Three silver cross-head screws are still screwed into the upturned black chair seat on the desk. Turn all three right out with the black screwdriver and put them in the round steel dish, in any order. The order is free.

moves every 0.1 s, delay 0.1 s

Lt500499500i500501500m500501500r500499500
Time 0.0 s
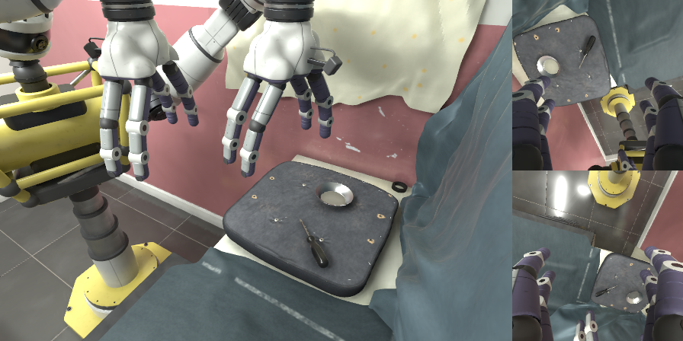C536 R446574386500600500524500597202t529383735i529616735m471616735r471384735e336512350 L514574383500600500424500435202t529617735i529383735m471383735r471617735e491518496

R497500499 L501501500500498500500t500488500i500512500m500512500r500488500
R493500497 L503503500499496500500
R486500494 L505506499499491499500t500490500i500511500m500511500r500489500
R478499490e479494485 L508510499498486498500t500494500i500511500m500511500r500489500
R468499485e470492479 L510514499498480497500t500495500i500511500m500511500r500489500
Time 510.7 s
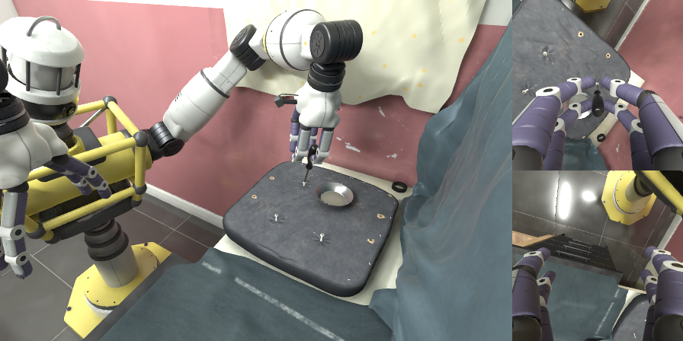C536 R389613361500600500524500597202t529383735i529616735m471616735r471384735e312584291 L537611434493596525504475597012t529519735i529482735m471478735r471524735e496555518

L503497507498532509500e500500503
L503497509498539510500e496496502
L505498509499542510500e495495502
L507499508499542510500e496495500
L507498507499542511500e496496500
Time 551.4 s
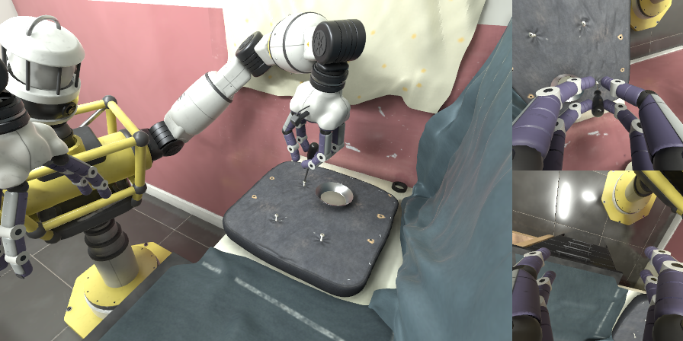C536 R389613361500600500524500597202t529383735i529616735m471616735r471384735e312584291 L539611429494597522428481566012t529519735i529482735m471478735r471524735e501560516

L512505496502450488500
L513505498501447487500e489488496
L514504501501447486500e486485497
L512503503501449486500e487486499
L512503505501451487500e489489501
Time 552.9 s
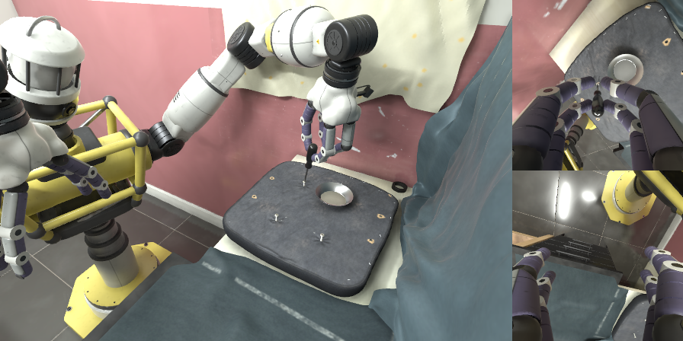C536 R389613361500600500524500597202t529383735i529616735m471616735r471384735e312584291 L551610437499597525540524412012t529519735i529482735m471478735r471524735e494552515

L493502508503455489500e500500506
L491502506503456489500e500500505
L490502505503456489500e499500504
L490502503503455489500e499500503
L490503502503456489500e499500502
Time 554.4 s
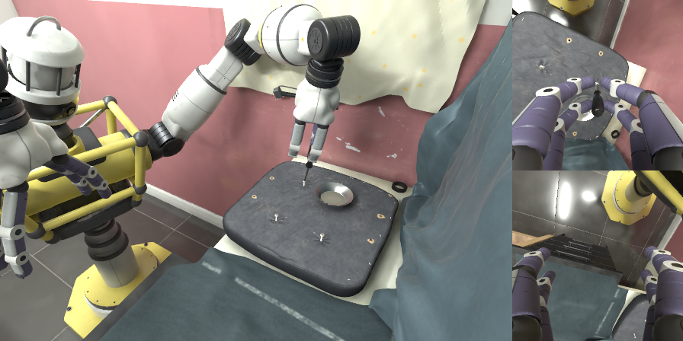C536 R389613361500600500524500597202t529383735i529616735m471616735r471384735e312584291 L537610435494597525515476596012t529519735i529482735m471478735r471524735e492550518

L501504499500491500500e509509501
hold
hold
hold
hold
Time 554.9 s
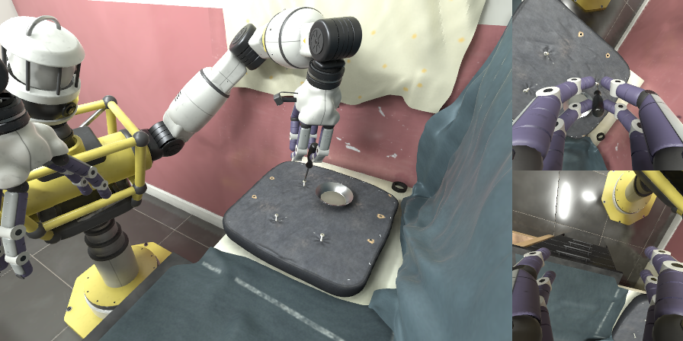C536 R389613361500600500524500597202t529383735i529616735m471616735r471384735e312584291 L537610434493597524497475597012t529519735i529482735m471478735r471524735e495554518

hold
hold
hold
hold
L501500503500510503500
L501498505499523506500e504504503
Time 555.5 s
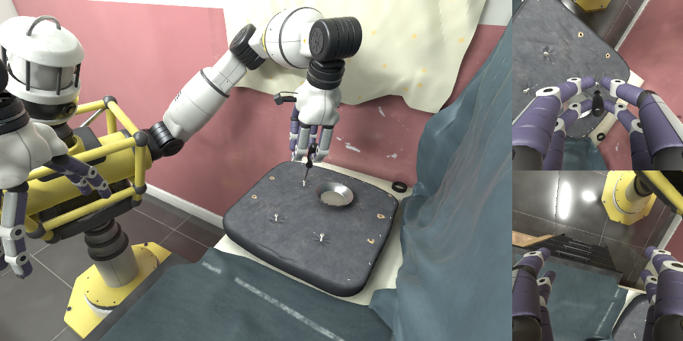C536 R389613361500600500524500597202t529383735i529616735m471616735r471384735e312584291 L537610434493597524497475597012t529519735i529482735m471478735r471524735e495554518

L502497508498532509500e499499503
L503497509499539510500e495496502
L505497509499541510500e495495501
L506498508499542510500e496495500
L507498507499542510500e496496500
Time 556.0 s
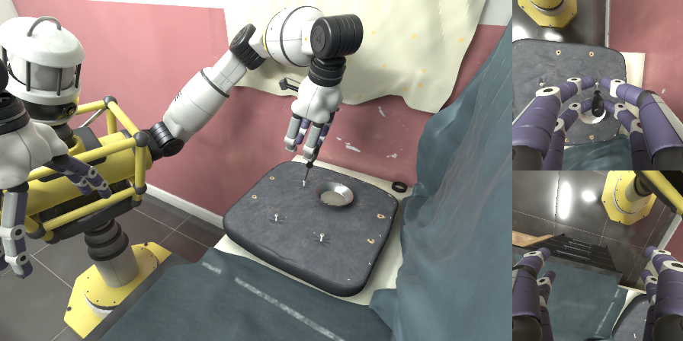C536 R390613361500600500524500597202t529383735i529616735m471616735r471384735e312584291 L539609438493596526558482580012t529519735i529482735m471478735r471524735e495554520

L508499505499542510500e498497499
L510500503499542510500e499499498
L510499503499543510500e500500498
L510500501498543510500e501501498
L511501499498544510500e502502498
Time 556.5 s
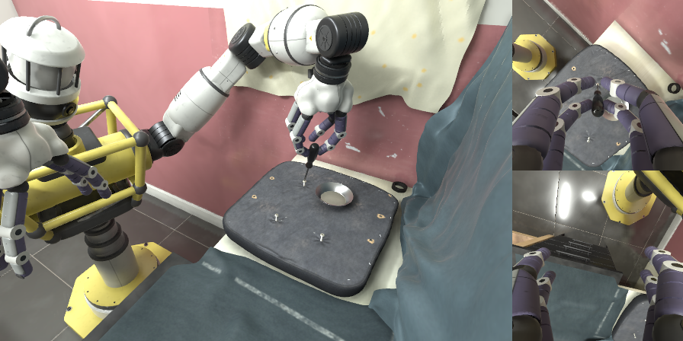C536 R389613361500600500524500597202t529383735i529616735m471616735r471384735e312584291 L543608441495596528599502512012t529519735i529482735m471478735r471524735e495553520

L511501497498545510500e504503496
L510502495499545510500e505505496
L509502494498546510500e505504495
L508503492498545510500e505505496
L506502491498545510500e506506495
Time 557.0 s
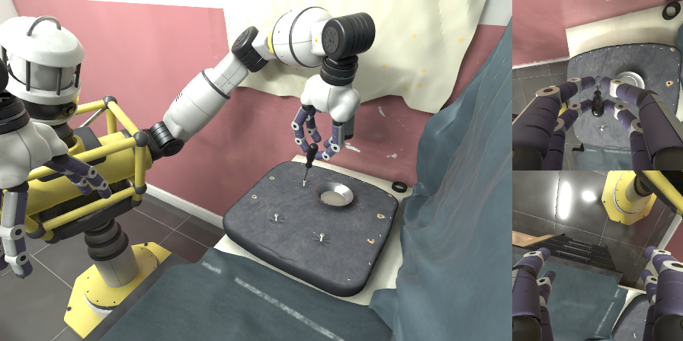C536 R389613361500600500524500597202t529383735i529616735m471616735r471384735e312584291 L549609439498596527571520433012t529519735i529482735m471478735r471524735e497556517

L504503490498546511500e507507495
L502503489498547511500e507507495
L501503489498546511500e505506496
L498502489498548512500e505505496
L496503489498548512500e504505497
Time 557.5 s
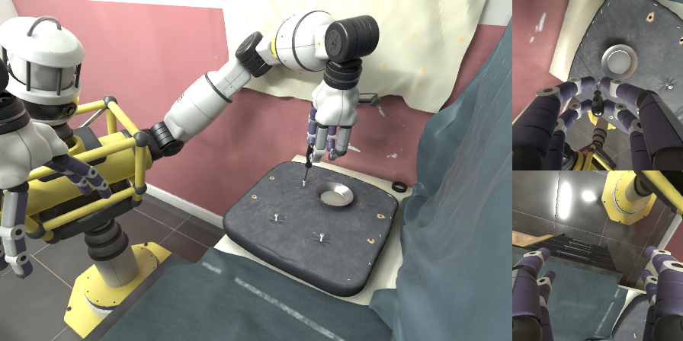C536 R389613361500600500524500597202t529383735i529616735m471616735r471384735e312584291 L551610432500597524478523405012t529519735i529482735m471478735r471524735e501560514

L495503491498546511500e503504498
L493502491498546512500e502503499
L491501493498546512500e502501499
L489501495498547512500e501501500
L489501497498547512500e499500502
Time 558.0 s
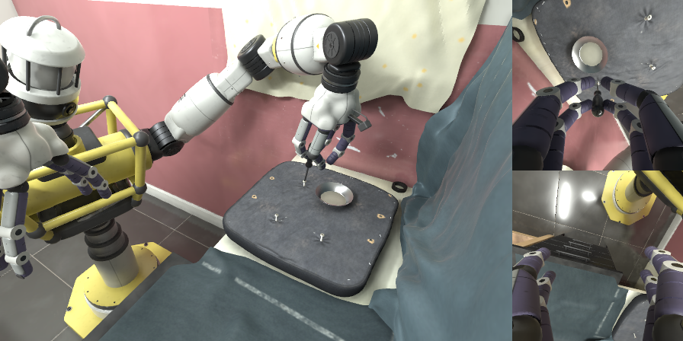C536 R390613361500600500524500597202t529383735i529616735m471616735r471384735e311583291 L548611428498598522413509452012t529519735i529482735m471478735r471524735e503561513

L489500498498547512500e498498502
L489498501498546512500e497496503
L489498503498547512500e496495504
L490499504498545512500e496495504
L492499505499536509500e496496503
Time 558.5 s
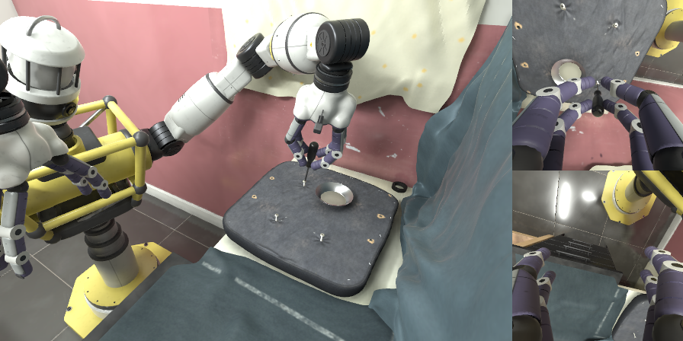C536 R389613361500600500524500597202t529383735i529616735m471616735r471384735e312584291 L541611428495598521409487540012t529519735i529482735m471478735r471524735e501560515

L495500504500522506500e498498502
L500503500501499500500e501501500
L505505497501477495500e503503498
L509505496502459490500e498498496
L512505496502450488500e492491494
